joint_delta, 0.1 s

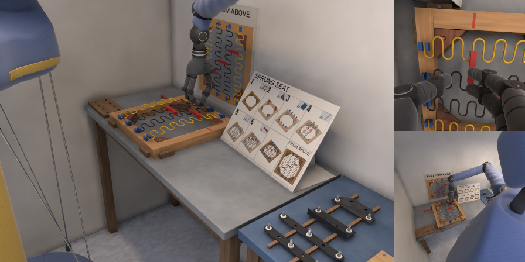R joints 86 54 -110 109 -68 -10 -14, 664 -354 132, 0 1 -100, -92 38 0, 24, tips 0 -24 176, 15 23 178, -15 23 178. Torso joints 886. Base. Camera -542 -1128 696, 75 49 -45, 55 -84 0

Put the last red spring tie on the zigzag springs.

R507460506486490512538496t500501500i500499500m500498500 B500500500
